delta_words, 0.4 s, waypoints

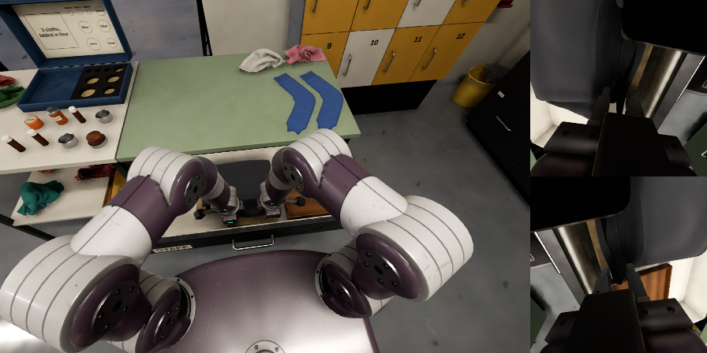R 16 774 350, -3 97 23, -13 -23 96, 30. L -115 775 334, -3 97 24, 14 24 -96, 30. Base. Head -8 58. Camera 864, 0 85 53, 100 0 0

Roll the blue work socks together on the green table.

R right 2 up 38 near 2 tipnear 3 tipright 1 open 3 L left 1 up 38 near 3 tipnear 3 tipright 1 open 3 B500500500
